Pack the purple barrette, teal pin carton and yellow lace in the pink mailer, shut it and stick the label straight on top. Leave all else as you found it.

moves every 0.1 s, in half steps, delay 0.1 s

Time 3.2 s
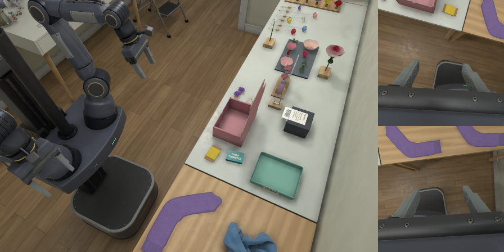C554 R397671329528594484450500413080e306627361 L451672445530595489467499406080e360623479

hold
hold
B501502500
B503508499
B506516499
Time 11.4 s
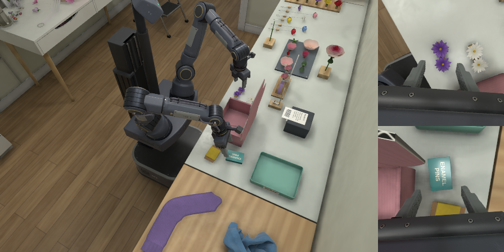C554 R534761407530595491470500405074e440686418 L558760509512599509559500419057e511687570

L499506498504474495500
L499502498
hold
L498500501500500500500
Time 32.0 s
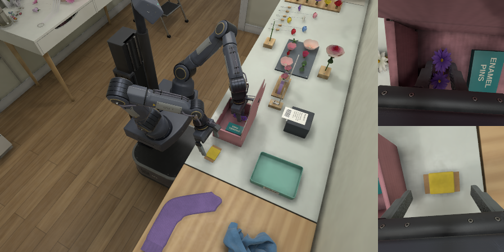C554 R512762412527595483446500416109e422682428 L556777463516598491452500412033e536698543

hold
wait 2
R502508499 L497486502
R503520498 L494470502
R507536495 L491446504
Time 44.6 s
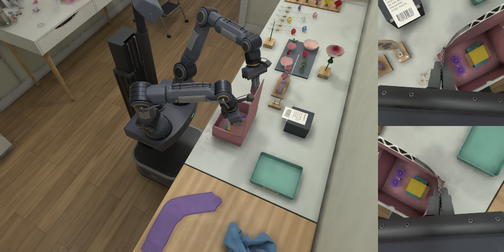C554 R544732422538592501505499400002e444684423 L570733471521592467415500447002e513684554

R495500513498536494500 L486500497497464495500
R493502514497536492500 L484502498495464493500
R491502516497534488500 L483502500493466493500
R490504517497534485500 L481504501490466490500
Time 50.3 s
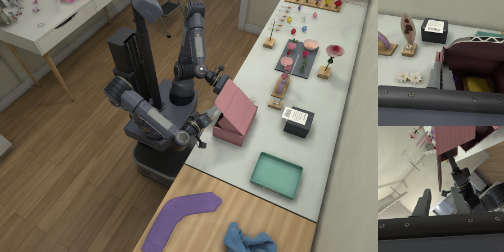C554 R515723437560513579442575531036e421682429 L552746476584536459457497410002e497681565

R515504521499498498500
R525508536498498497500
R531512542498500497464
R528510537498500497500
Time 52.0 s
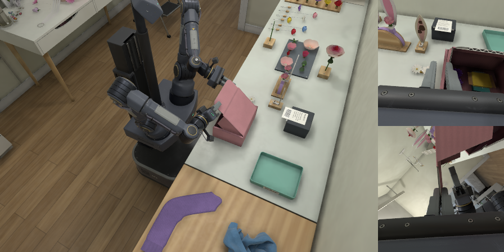C554 R523726447559513579444577529002e424682428 L546739487586542470466503406022e491684576

L552428534529472524533
L544424487519488524500
L536428449509504523500
L522444429502524525500
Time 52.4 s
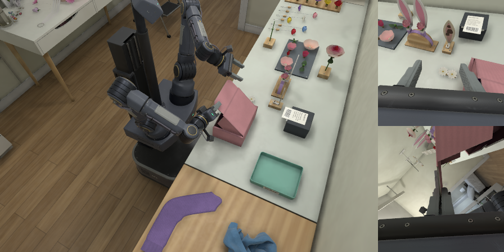C554 R523726447559513579444577529002e424682428 L557724494580559496482518403070e493683572

L510464426501540526540
L495484433501548526500
L488498440501554526500
R497502502498500497500 L483508451500554524500
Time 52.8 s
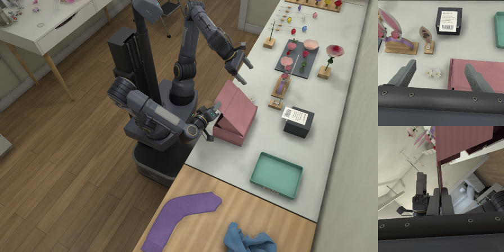C554 R523726447559513579444577529002e424682428 L559716478563575479454513412098e497681565

R497504502494500492500 L480514456500556524500
R495506503492500484500 L476518461501556523500
R492508503488500479500 L474522465501558523500
R492510503488500475500 L472524466500556524500
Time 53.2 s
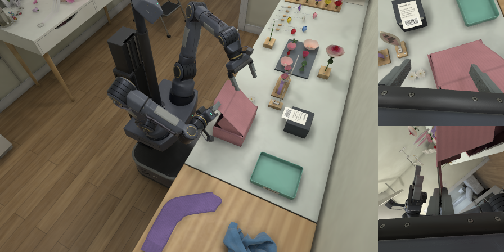C554 R522727447560512579449582527002e424682428 L556719468535584459422502438110e500681562

R493512505485500471500 L471522469499556523500
R493512505485500471500 L473522470500556522500
R495512503485500471500 L472522473501556523500
R495512503485500471500 L472522473501556523500
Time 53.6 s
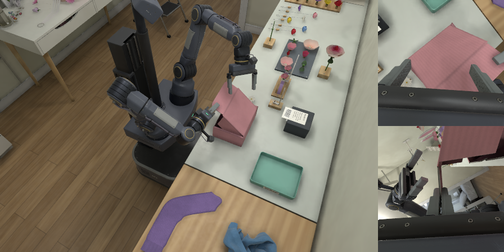C554 R521729448562508578466592518002e424682428 L550724461501587451404487475110e508682555

R495512503484500470500 L472522473499556523500
R495512503484500470500 L471522476499556523500
R497512502485500471500 L471522479501554523500
R498512501486500473500 L473526482502550521500
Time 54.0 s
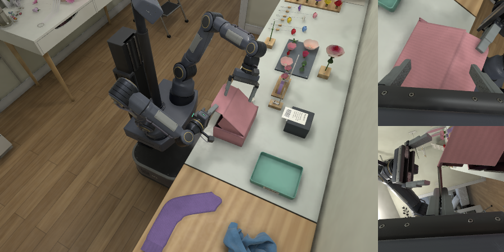C554 R520732448563503577486599507002e426682427 L544729455466584458406470516110e521687545

R498512501486500476500 L475528488500540517500
R497508502489500481500 L479530497500524510500
R497506502490500482500 L485528503
R498512501485500471500 L489522505497502492500
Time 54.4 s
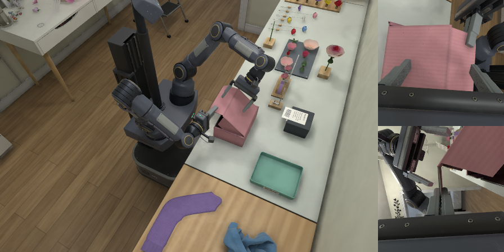C554 R520735448564499577503600499002e429682425 L539736452445579472419459542110e530693535

R502520499479500459500 L493518505493500486494
R506522498475500452500 L496514505492500484500
R508522497472500449500 L499512503492500484488
R509520496472502449500 L501512502492500484500
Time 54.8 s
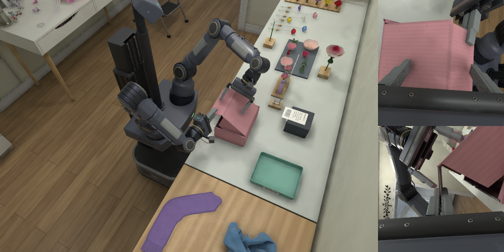C554 R521739448562493578529595485002e436684422 L538740453452582469416467544109e527691539

R511518495473502450500 L502510499492500484495
R513516494473502450500 L503508498493500486500
R513514494476502454500 L503508498494500487496
R511512495479500461500 L504506499496500491500
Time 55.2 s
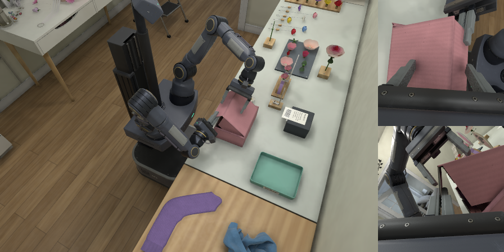C554 R523743446558486580560573469002e446688416 L539742452462585464413480546093e524689543

R508506497486500473500 L500504500497500495503
R498498501500500500500 L498500501500500500500
R490490507512502525500 L497496502503500505505
R487484509521502541500 L495494503506500508500
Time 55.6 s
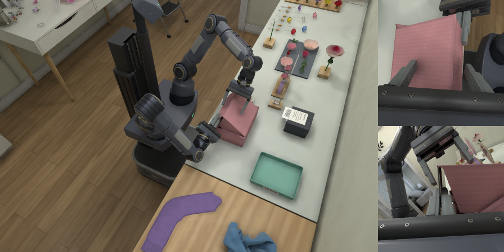C554 R525745446556483581572559463002e450690413 L540743452465586462412485546089e523688544

R486482507522500543500 L495494503505500511500
R489488505514500527500
L498498501
hold
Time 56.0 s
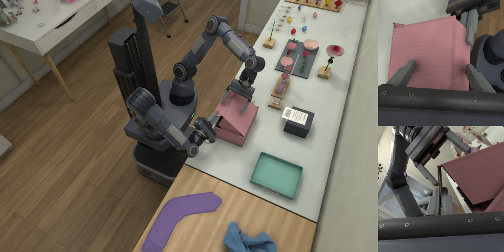C554 R522742447560488579552581472002e443686417 L539742452460585464414479546094e525689542

hold
R498500501500500500500
hold
hold
R498500501500500500516
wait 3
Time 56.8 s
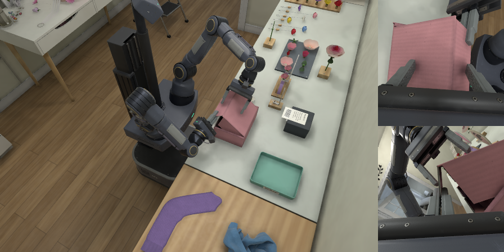C554 R522742447560488579552581473002e443686417 L539742452460585464414479545094e525689542

hold
hold
R495498496
R488500486
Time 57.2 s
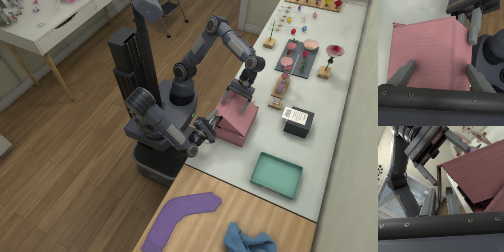C554 R522742447560488579552581473018e443686417 L539742452460584464414478545094e525689542

R475502471
R463506453
R472506437497498502482
R499502428490496507500
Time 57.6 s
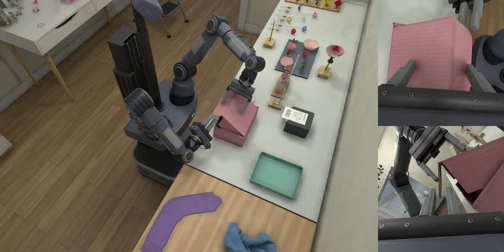C554 R516743439560488579552581473018e441687416 L539742452460584464414478545094e525689542

R533498427486494512500
R560496432483494514500e543512488
R580500440478494517500
R588506452477492520500
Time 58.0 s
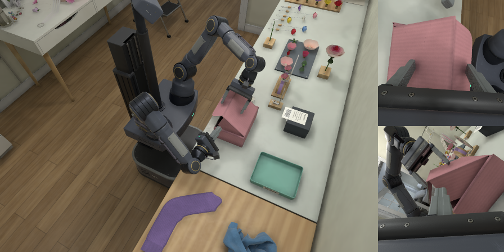C554 R525743423557503582545582465000e446689413 L539742452460584464414478545094e525689542

R593512463477492520500
R597522472476492521500
R598530484473492521500
R598536494471492522500
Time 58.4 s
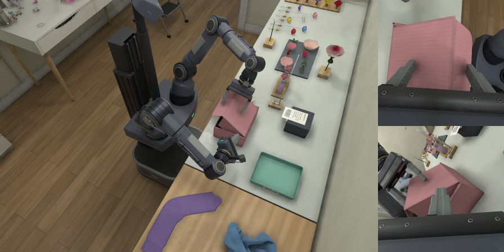C554 R545747415549526583535581454000e460695411 L539742452460585464414478545094e525689542

R592542510469492526500
R582550529466490528500e590538536
R564554548466490528500
R540554562468490527500
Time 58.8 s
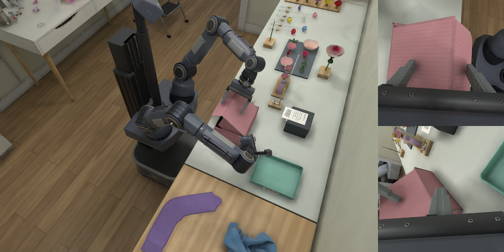C554 R564757418535554577524574437000e479703414 L539742452460584464414478545094e525689542

R521542559474492522500
R510528544481494515500
R502514525490498507500
R500504510497500502500
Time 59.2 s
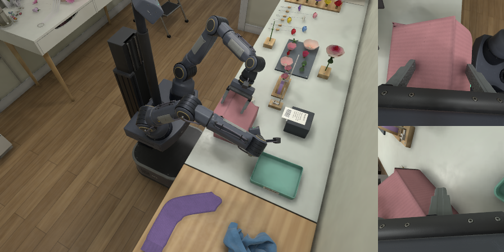C554 R569765428522570568518566427000e488705423 L539742452460584464414478545094e525689542

hold
hold
R491498504
R482498510
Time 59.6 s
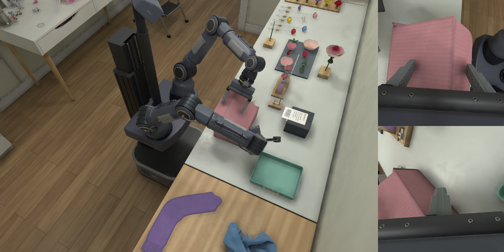C554 R568766429521571568517565426000e488705424 L539742452460584464414478545094e525689542

R476498514 L499502498499500498500
R472500516 L499504496498502494494
R475498512 L502506496497502492500
R480498509 L502506496494500492488
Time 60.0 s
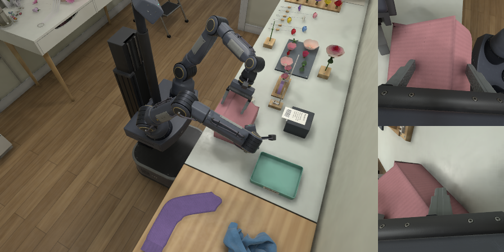C554 R564766432522570568517565426000e485701425 L539743452462585464414481546094e525689542

R488498508 L505506497493500490500
R493500507500500500500 L506506498495500489495
L505506497496498491500
L505508497496498491496
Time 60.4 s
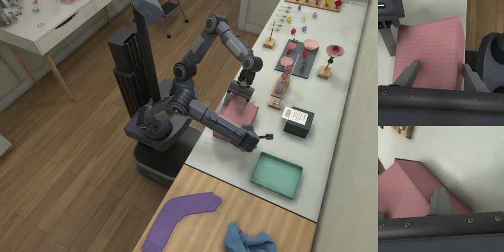C554 R562765432522571567517565426000e482699426 L540744451467586461413487547079e523689543

L503508498493500490500
L502510499493500490500
L498512501495498489500
L497516502495498489500
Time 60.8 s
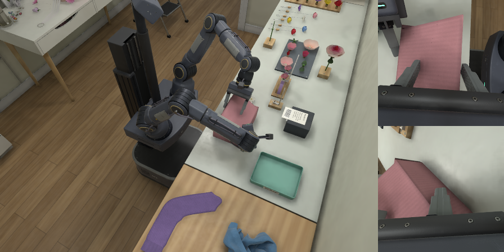C554 R562765432522571567517565426000e482699426 L540746451472586458412494547076e522688545

L495516503496500491500
L495516503494500492500
L494516502494500492500
L494518502496500491503
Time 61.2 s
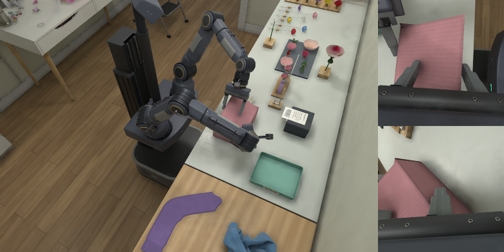C554 R562765432522571567517565426000e482699426 L539749452477586455412502547076e519686548

L494520502496500491500
L492520503497500492500
hold
hold
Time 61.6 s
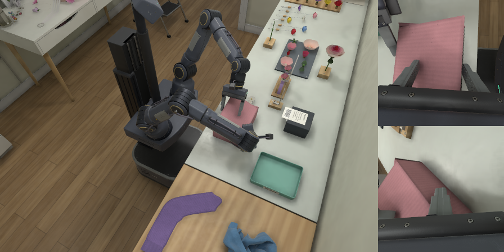C554 R562765432522571567517565426000e482699426 L538751452484586452412510547079e517685550

L498506501501500502500
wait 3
L493506505505500507509
L488508508507500510517
L484508508511500512500
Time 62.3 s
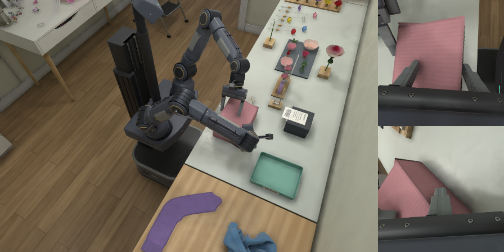C554 R562766432522571567517565426000e482699426 L538752452483586452412509547079e517685551

R500496500 L482508510512502514519
R501492494 L482510510512502514500
R504486488 L487514506510500515500
R507478478 L491514504509500513500
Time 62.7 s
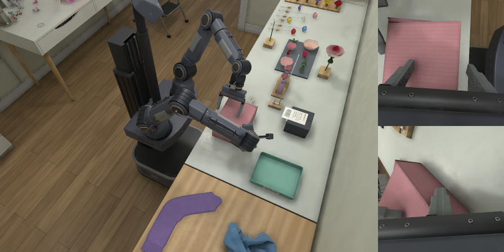C554 R562765432522571567517565426000e482699426 L535753454475588459412498548099e519686549

R511472473 L492514506510502510500
R509474477 L492512506
R504482485 L492510503
L494508502
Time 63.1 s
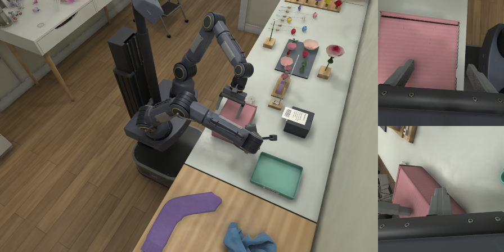C554 R564760427522571567517565426000e484701424 L534756455470588463413490548099e521687546

R499496498
L496504501502500503500
hold
L495502503
R499488496 L496492505
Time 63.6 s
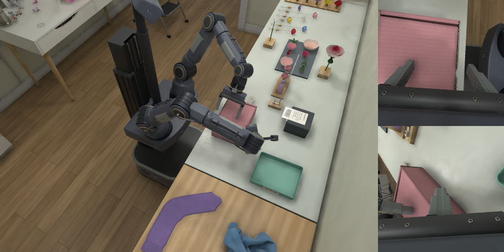C554 R564759426522571567517565426000e484701424 L534756455470588463413490548098e521687546

R496476491 L500480507501500502461
R489460483495494496500 L513456508502498496500
R482450481489486491500 L531440513501496487500
R470454489483474485500e486484512 L561442512503492472500
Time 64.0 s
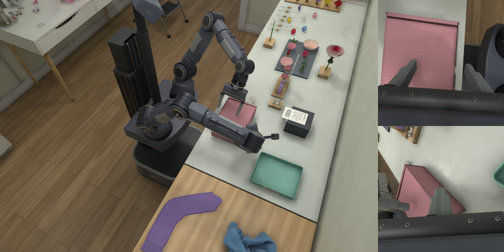C554 R563753423521572566521563425000e483701423 L536750456472589464412491547082e520687547

R462466501477466480500 L588456508505490458500
R460478508475462478500 L599472503508488451500
R458480509474460476500 L603482502507486449500
R458484509473460478500 L604490500506486448500
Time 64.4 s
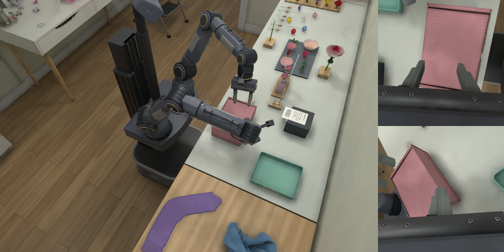C554 R555746423517579559548545425000e478695426 L555742458503594467410517540060e517685547

R456484510473462478500 L604496500506486448500
R458486509474462476500 L599504500507486449500
R460488508474462476500 L595510501507486449500
R461490507474462479500 L588516501507488449500
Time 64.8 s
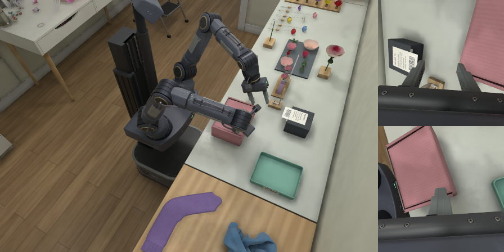C554 R547743425517587547574520436000e467688430 L577741458540588474418547533060e516685543

R464490508477464480500 L586524502507488449500
R472492505482474484500 L580528504505488451500
R481496504488484489500 L570530503505488453500
R489498502495492496500 L550524502504492466500
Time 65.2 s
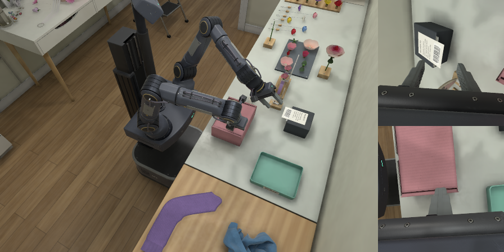C554 R540742426519591537588500453000e456683431 L595746459571569483437572529060e516685536

L533518502504496478500
L514508503502498489500
R499498503
hold
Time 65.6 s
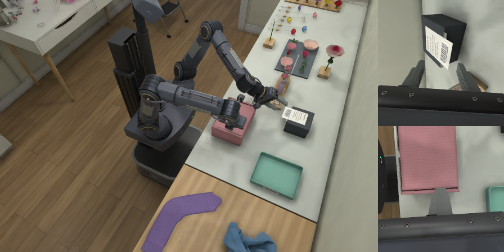C554 R539742426519591536589499455000e454683431 L602749459580558487447580529060e516686529

L498500501
R498498501 L500502500
L507508500
L519514499500498500500
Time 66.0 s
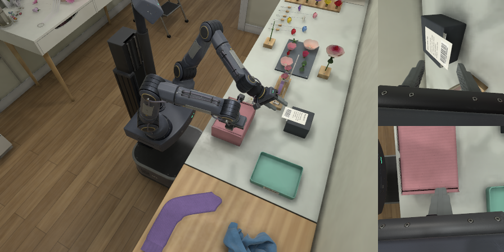C554 R539742426519591536589499455000e454683432 L602750458580558486447580529060e517686529

L530520499
L537526497
L532524497
L522516497
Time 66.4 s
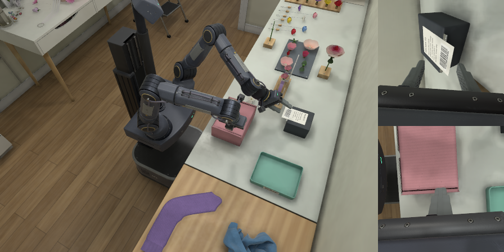C554 R539742426519591536589499455000e454683431 L609755458580558487446580528060e520689525

L512508499
hold
hold
L498496501500500500460
L498498501500500500460
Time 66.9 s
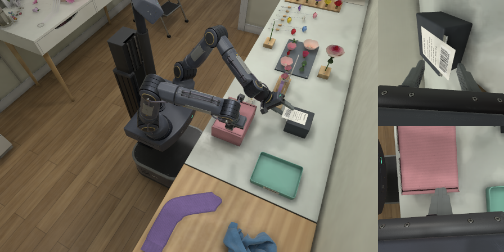C554 R539742426519591536589499455000e454683431 L611757457580558487447580528060e522691524

L498498501500500500460
hold
L498498501499500498460
L498498501499500498461
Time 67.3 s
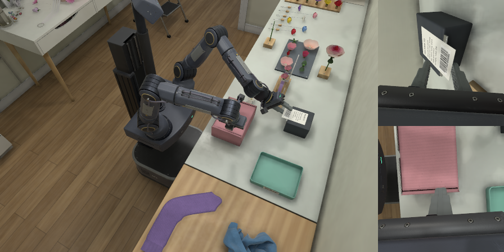C554 R539742426519591536589499455000e454683431 L611757458580559488446579528033e522691524

hold
hold
hold
hold
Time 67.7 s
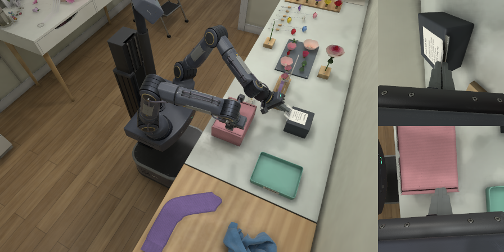C554 R539742426519591536589499455000e454683431 L611756457581557487447580528000e522691523

hold
hold
L495494503
L495482503
L495470503
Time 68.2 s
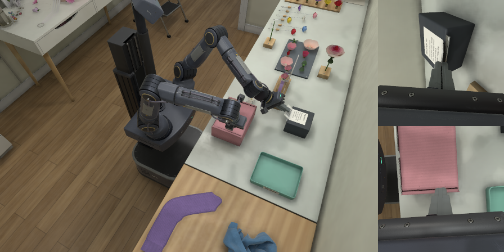C554 R539742426519591536589499455000e454683431 L611756457581557487448580528000e522691523

L495462503
L498446501
L493430500
L468430500
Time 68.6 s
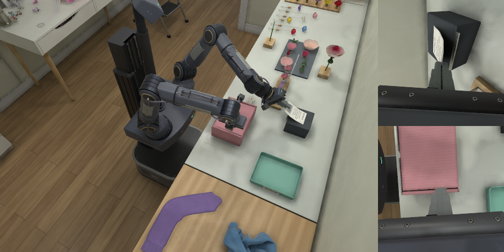C554 R539742426519591536589499455000e454683432 L611748458581558487447580528000e521689526

L440438500
L414458498
L397480498
L391492497
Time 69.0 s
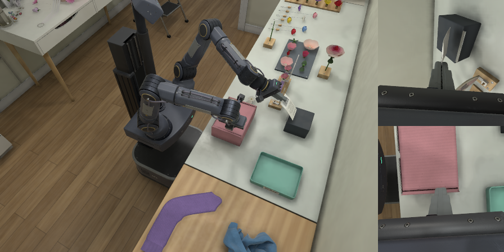C554 R539742426519591536589499455000e454683432 L600735457581558487447580528000e514685532

L390494498
L390496498
L392498498
L390500498
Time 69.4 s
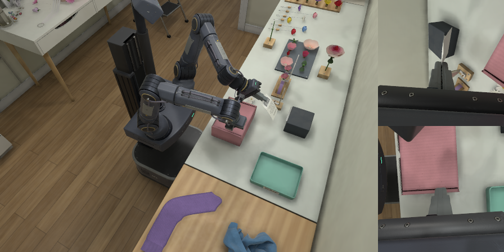C554 R539742426519591536589499455000e454683431 L576734456581558487447580528000e506681537

L392500498
L401502497
L408504497
L435504501
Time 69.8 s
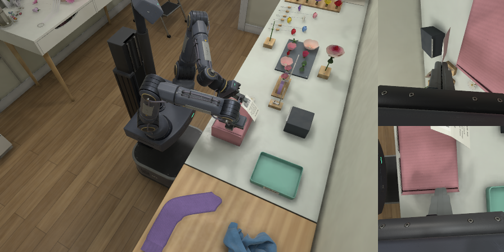C554 R539742426519591536589499455000e454683431 L553734455581558487447580528000e500679539

L460502501
L481502501
L493500500
hold
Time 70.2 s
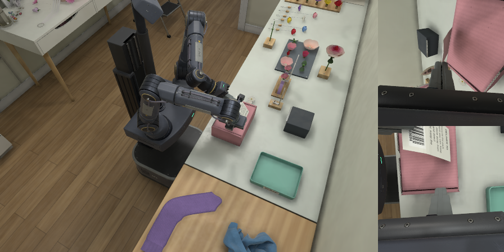C554 R539742426519591536589499455000e454683431 L544735455581558487447580528000e498679538

hold
R504502509 L498510501
R513508523 L497522502
R524518542 L492532506
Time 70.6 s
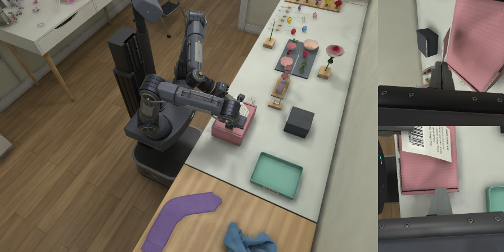C554 R540742427519591536589499455000e455683432 L543736455580558487447580528000e498679538

R534526557499502498500 L485536510
R543532570 L479538512
R545534573500502500500e539506529 L477538513
R537530562500502500500 L479540512
